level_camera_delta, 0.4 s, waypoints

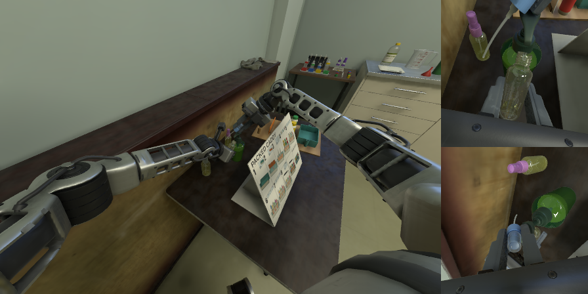R 74 345 515, -65 76 6, 76 65 -6, 20. L 39 437 469, 45 65 61, 76 9 -65, 29. Base. Head -19 41. Camera 528, 0 66 75, 100 0 0

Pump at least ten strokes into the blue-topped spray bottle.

R502520499500500500480 L500500500500500500471 B500500500
